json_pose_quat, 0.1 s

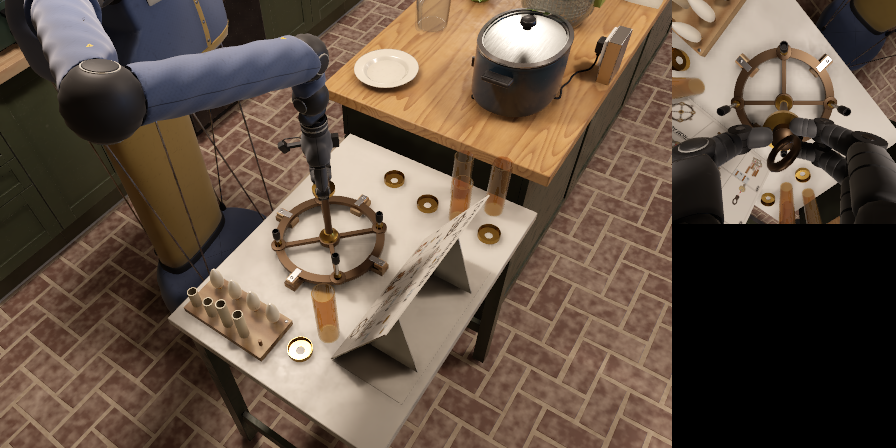R 632 -174 225, 1 0 -100, -56 83 0, 19, tips 0 -24 159, 15 16 160, -15 19 161. Base. Camera 1180 -1000 1255, -34 54 -77, 88 46 -7
{"arm": {"position": [0.632, -0.174, 0.225], "rotation": [0.004, -0.290, 0.957, 0.001], "gripper": 0.019, "thumb": [0.000, -0.024, 0.159], "index": [0.015, 0.016, 0.160], "middle": [-0.015, 0.019, 0.161]}, "base": [0.000, 0.000, 0.000]}

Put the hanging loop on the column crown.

{"arm": {"position": [0.633, -0.173, 0.225], "rotation": [0.003, -0.076, 0.997, 0.000], "gripper": 0.004, "thumb": [0.000, -0.016, 0.155], "index": [0.015, 0.010, 0.158], "middle": [-0.015, 0.010, 0.157]}}
